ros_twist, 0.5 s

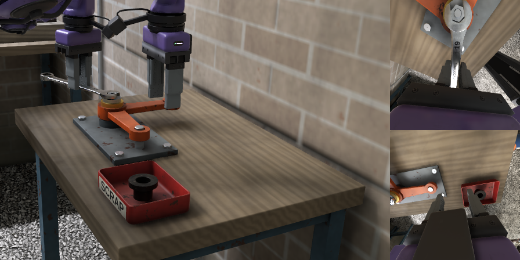R 480 -264 149, 0 0 -100, 7 -100 0, 58. L 404 59 91, -2 -1 -100, -91 -42 3, 22. Base. Camera 103 -1148 450, 42 84 -35, 90 -43 5

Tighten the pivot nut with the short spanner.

right_twist: {linear: {x: -0.001, y: 0.000, z: 0.000}, angular: {x: 0.00, y: 0.00, z: 0.00}}
right_gripper: {position: 0.058}
left_twist: {linear: {x: 0.008, y: 0.003, z: 0.000}, angular: {x: 0.00, y: 0.00, z: -0.08}}
left_gripper: {position: 0.000}
cmd_vel: {linear: {x: 0.000, y: 0.000}, angular: {z: 0.000}}
